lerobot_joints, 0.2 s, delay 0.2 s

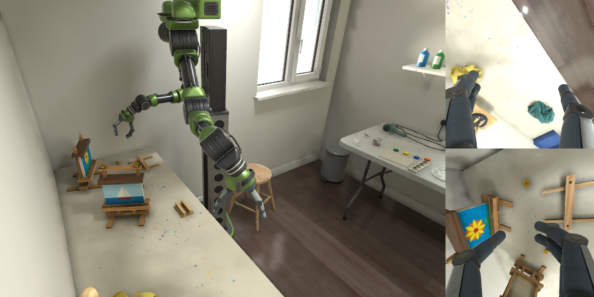R joints -23 -24 117 -16 -31 -157, 436 -87 236, 36 15 -92, -91 -15 -38, 47, tips 0 -32 146, 12 32 147, -12 32 146. L joints 88 50 51 -36 -80 -116, 40 919 381, 0 4 -100, -88 48 2, 126, tips 0 75 145, 12 -74 147, -12 -74 147. Torso joints 810. Base. Camera 284 1533 955, -26 -84 -47, -96 28 1
{"right_j1.pos": -22.9, "right_j2.pos": -23.7, "right_j3.pos": 116.6, "right_j4.pos": -15.6, "right_j5.pos": -31.4, "right_j6.pos": -157.3, "right_grip.pos": 38, "right_thumb_x.pos": 0.0, "right_thumb_y.pos": -32.3, "right_thumb_z.pos": 145.5, "right_index_x.pos": 11.5, "right_index_y.pos": 32.2, "right_index_z.pos": 146.7, "right_middle_x.pos": -11.5, "right_middle_y.pos": 32.1, "right_middle_z.pos": 146.4, "left_j1.pos": 88.1, "left_j2.pos": 49.7, "left_j3.pos": 50.7, "left_j4.pos": -35.9, "left_j5.pos": -79.9, "left_j6.pos": -116.0, "left_grip.pos": 100, "left_thumb_x.pos": 0.0, "left_thumb_y.pos": 75.2, "left_thumb_z.pos": 145.4, "left_index_x.pos": 11.5, "left_index_y.pos": -74.1, "left_index_z.pos": 146.5, "left_middle_x.pos": -11.5, "left_middle_y.pos": -74.1, "left_middle_z.pos": 146.5, "t1.pos": 810.5, "forward.pos": 0.0, "left.pos": 0.0, "turn_left.pos": 0.0}

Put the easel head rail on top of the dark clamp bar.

{"right_j1.pos": -26.3, "right_j2.pos": -23.7, "right_j3.pos": 106.4, "right_j4.pos": -14.1, "right_j5.pos": -35.6, "right_j6.pos": -159.1, "right_grip.pos": 31, "right_thumb_x.pos": 0.0, "right_thumb_y.pos": -26.9, "right_thumb_z.pos": 144.5, "right_index_x.pos": 11.5, "right_index_y.pos": 26.7, "right_index_z.pos": 146.3, "right_middle_x.pos": -11.5, "right_middle_y.pos": 27.1, "right_middle_z.pos": 146.0, "left_j1.pos": 88.1, "left_j2.pos": 49.7, "left_j3.pos": 50.7, "left_j4.pos": -35.8, "left_j5.pos": -79.9, "left_j6.pos": -116.0, "left_grip.pos": 100, "left_thumb_x.pos": 0.0, "left_thumb_y.pos": 75.2, "left_thumb_z.pos": 145.4, "left_index_x.pos": 11.5, "left_index_y.pos": -74.1, "left_index_z.pos": 146.5, "left_middle_x.pos": -11.5, "left_middle_y.pos": -74.1, "left_middle_z.pos": 146.5, "t1.pos": 810.5, "forward.pos": -0.2, "left.pos": 0.2, "turn_left.pos": 0.0}
